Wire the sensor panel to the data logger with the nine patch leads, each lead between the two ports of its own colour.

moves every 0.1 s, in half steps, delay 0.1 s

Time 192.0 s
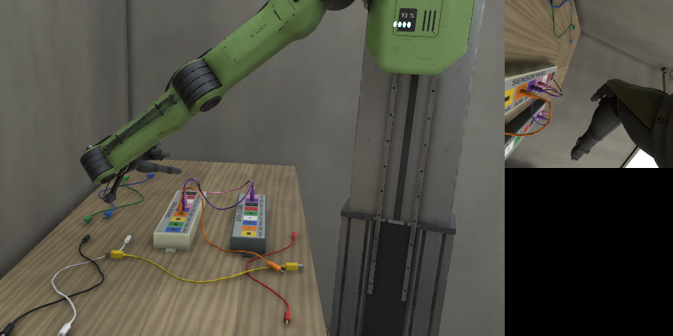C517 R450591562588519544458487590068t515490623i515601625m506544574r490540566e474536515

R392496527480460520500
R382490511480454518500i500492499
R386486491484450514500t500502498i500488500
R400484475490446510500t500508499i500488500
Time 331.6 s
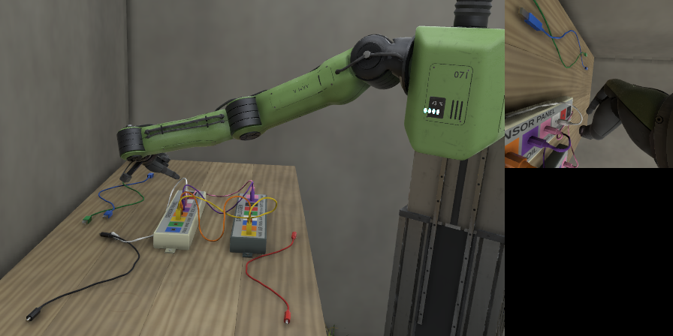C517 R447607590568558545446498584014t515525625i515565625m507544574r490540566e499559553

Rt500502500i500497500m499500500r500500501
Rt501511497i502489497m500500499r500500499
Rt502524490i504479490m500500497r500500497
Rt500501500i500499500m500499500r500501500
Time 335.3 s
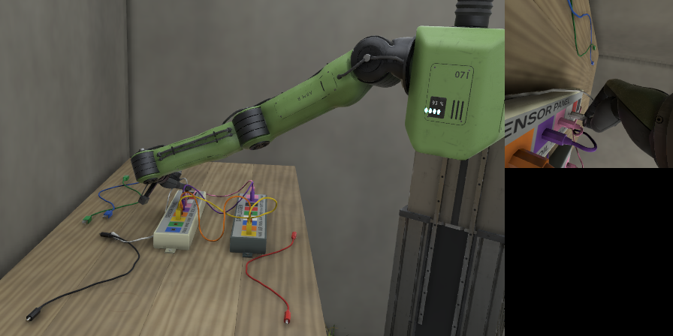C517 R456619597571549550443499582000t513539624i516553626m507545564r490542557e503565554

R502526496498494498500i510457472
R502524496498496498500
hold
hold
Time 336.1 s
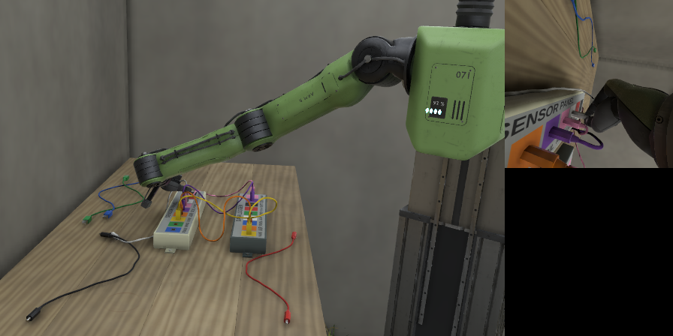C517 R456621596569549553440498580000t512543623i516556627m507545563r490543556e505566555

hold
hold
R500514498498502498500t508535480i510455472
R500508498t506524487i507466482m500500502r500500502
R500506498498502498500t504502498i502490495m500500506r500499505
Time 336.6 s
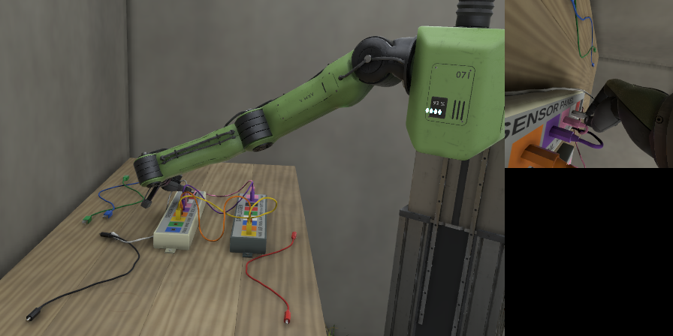C517 R457621596570549552441498581000t512543623i516556627m507545563r490543556e504566555

Rt502486501i499510499m500497509r500499505
Rt502484502i499512499m500499508r500499506
Rt501483502i499513499r500499505
Rt502483502r500499504
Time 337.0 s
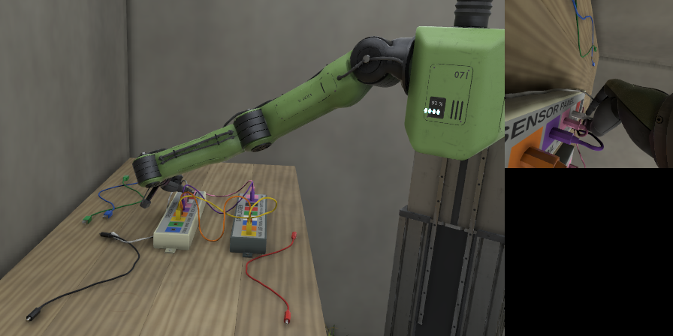C517 R456621596570549551442499581003t514536623i515565625m507543573r490541563e504566555

Rt503483501i500502500m500500501
R498502486498498502500t503483502
R490496478498496504500t504484502i500499501
R482482474498498506500t504484502i500499501
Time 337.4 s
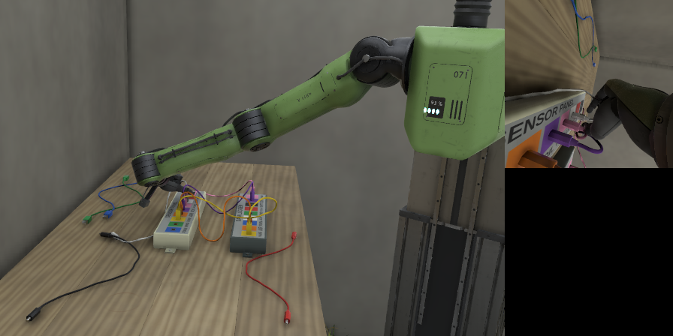C517 R456621596570550551442499581012t513529623i515568625m507544574r490540566e504566554

R478464470498504508500t505486501
R476440472498510508500i500499500
R476420478500514508500t504494500
R480406488500520510500t500504500
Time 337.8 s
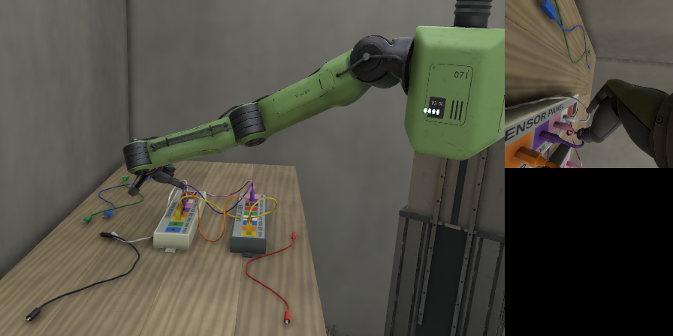C517 R450611590569554547445497583025t517515625i515568626m507544574r490540566e501563554

R486404494498524510500t498510500
R490420498488524506500t497510500
R492442500482522504500t498507500
R496468500486514502500
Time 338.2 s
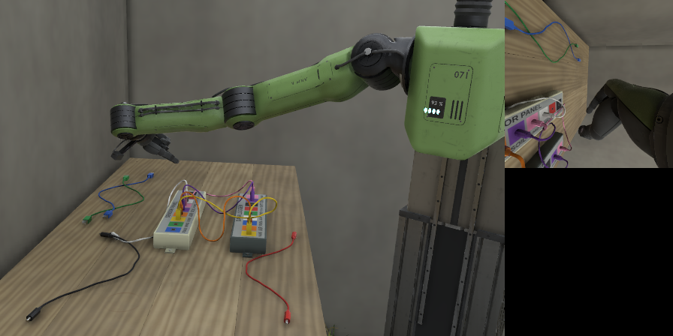C517 R447593589573561532460499592016t516524625i515567626m507544574r490540566e496553553

hold
R502500498
R500500498500500500500
R500500498
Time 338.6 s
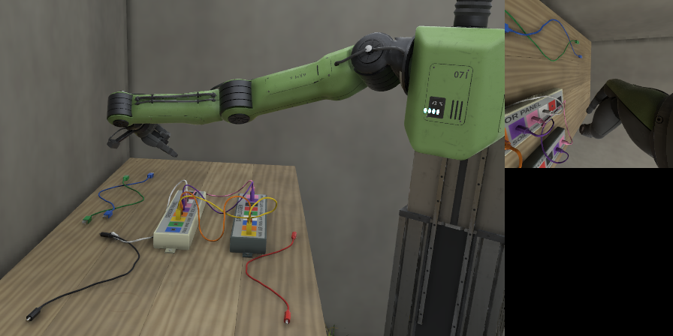C517 R447591589573563526464503593014t515526625i515567626m507544574r490540566e493549552

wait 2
Rt500496501i499506501
Rt500485502i499518502
Rt500472501i500530500
Rt500468498i501530497
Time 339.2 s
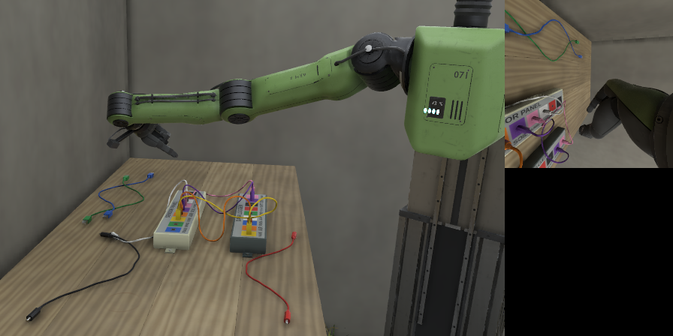C517 R447591588573563526464503593023t515521626i515575627m507544574r490540566e493549552

Rt500476496i501520496
hold
hold
hold
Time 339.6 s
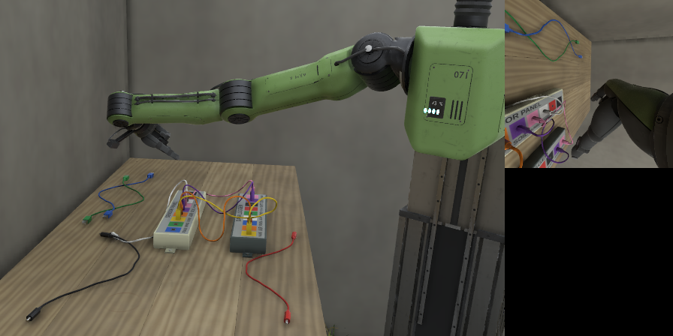C517 R447591588573563526464503593070t515489623i515605624m507544574r490540566e493549552

R488498492506498512500t500504501i500496501
R474496482514498526500t500512502i500489502
R464494470518496540500t500513501i500489501
R460494462518494548500t500512498i500487495
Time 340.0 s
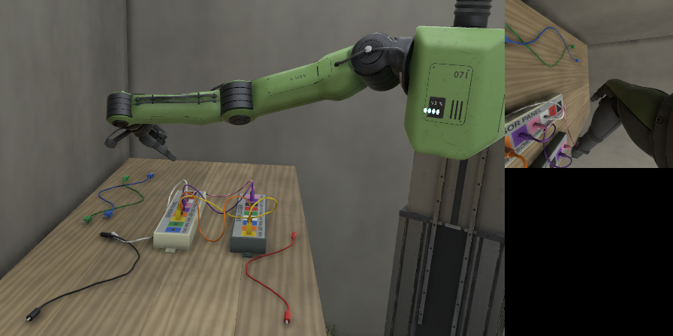C517 R444591587567568530463495593064t515493624i515600625m507544574r490540566e494550552

R460496454516494552500t500509493i500489490
R464496450514494554500t500511486i501487483
R470496446510492554500t501511485i501489487
R474498442506492556500t501512489i501489493
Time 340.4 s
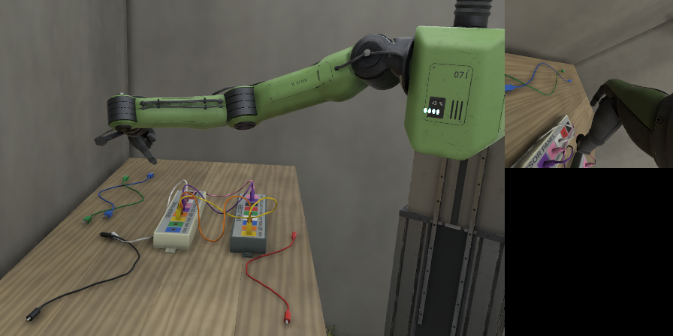C517 R434590578536583542466469589039t515509618i516582615m507544574r490540566e497553555

R481498436500490556500t501512494i501490498
R487498432496490554500i501495500
R497500428490490552500t500503499i500496500
R505502424486488552500i500498500
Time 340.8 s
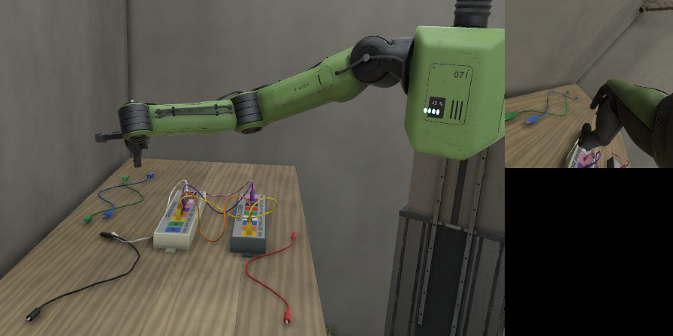C517 R428590564496589545476455586018t517523606i517570608m507544574r490540566e500556559

R513502422480488552500
R523502422476488548500t501503500
R529502428474490542500t501504499i501495498m500500499r500500499
R533502436474490536500t500502500i500499500m499500500r500499500
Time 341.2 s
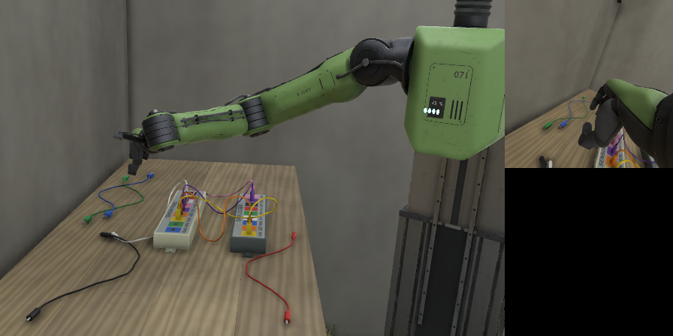C517 R429590547458585532485459590017t517524606i517568608m507544574r490540566e504559563

R530502448476492528500t500504499i501496499m500500499r500500499
R524500462480494520500t500500501i500503501m500500501r500500501
R514500480
Ri499503501
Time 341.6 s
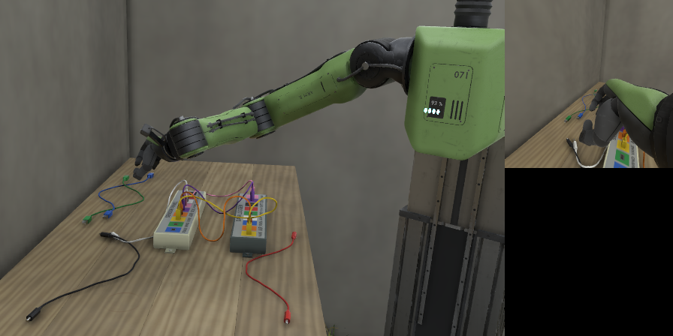C517 R435590535438577515487472595011t517528606i518565607m506544574r490540565e507560566

Rt500499500
R500500500500500500500
R500500500
B501500499
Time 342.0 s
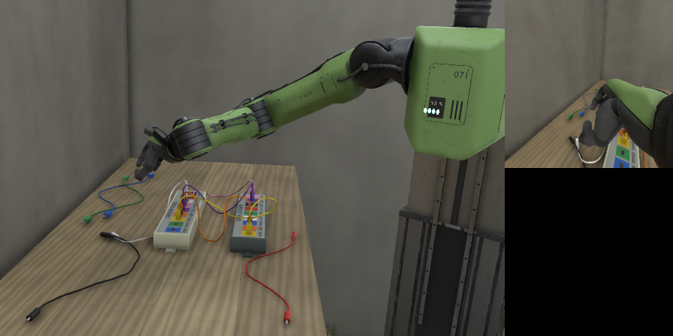C517 R435590534438577514487473595014t517527606i517568608m506544575r490540566e507561566

B509500490
B524499475
B539498458
R494504494 B549498448
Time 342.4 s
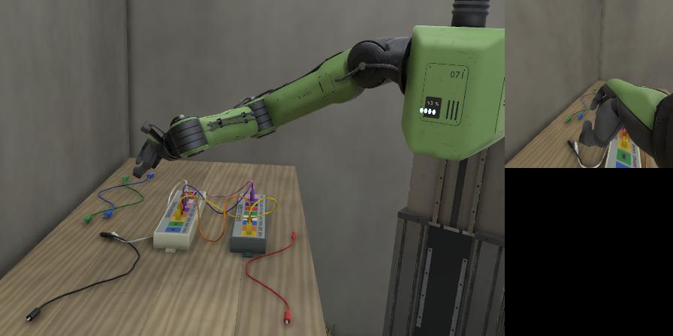C517 R433590539438577516492473596014t517527606i517568608m506544575r490540566e506561566

B551498447
R498502502500502500500 B545498452
B533499464
R506496504 B517499482
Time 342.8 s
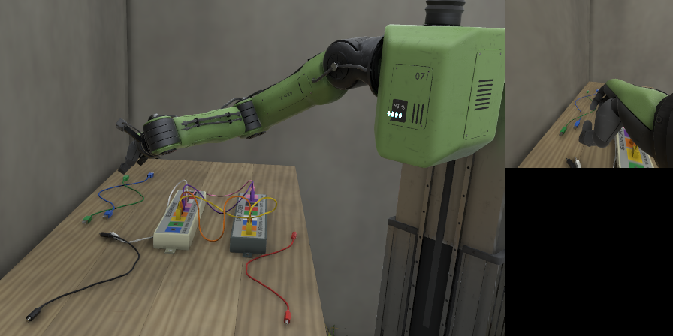C517 R424591549442577526507472596014t517527606i517568608m506544575r490540566e502561566

R506496500
R506496500500498500500
hold
hold
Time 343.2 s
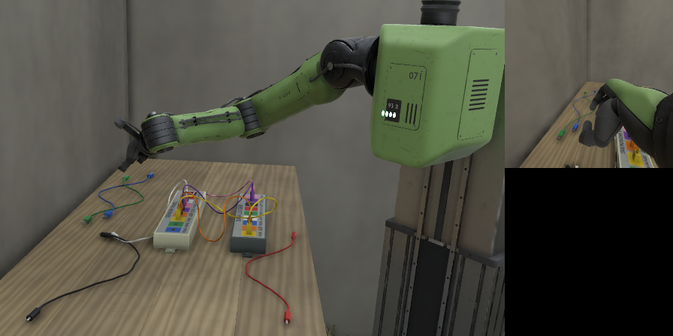C517 R424590551442577527508473596014t517527606i517568608m506544575r490540566e501561566

hold
hold
hold
R500526492490508494500
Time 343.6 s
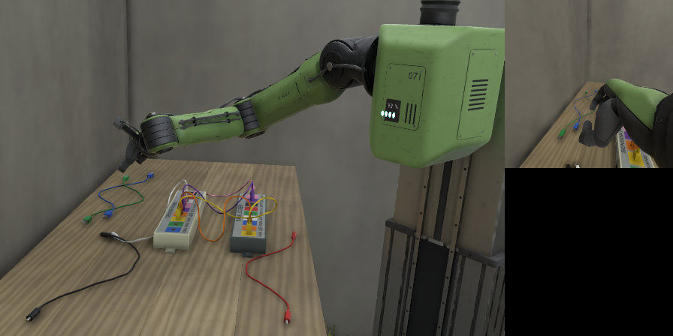C517 R424590550442577527507472596014t517527606i517568608m506544575r490540566e501561566

R496558484480516488500
R492582482476524484500
R494590488478528482500
R498582492482522486500
